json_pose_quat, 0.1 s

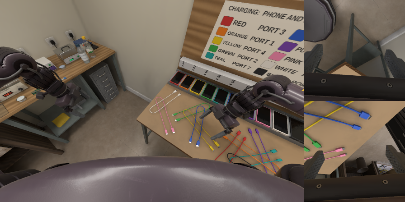R 315 -287 134, -19 47 -86, -98 -12 15, 110. L 415 359 178, 3 -25 -97, 99 12 0, 110. Base. Head 0 55. Camera 126 0 637, 57 0 -82, 0 -100 0
{"right": {"position": [0.315, -0.287, 0.134], "rotation": [0.111, -0.709, 0.654, 0.238], "gripper": 0.110}, "left": {"position": [0.415, 0.359, 0.178], "rotation": [0.094, 0.656, 0.744, -0.083], "gripper": 0.110}, "base": [0.000, 0.000, 0.000], "head": [-0.002, 0.961]}

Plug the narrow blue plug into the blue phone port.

{"right": {"position": [0.308, -0.259, 0.125], "rotation": [0.106, -0.792, 0.554, 0.235]}}
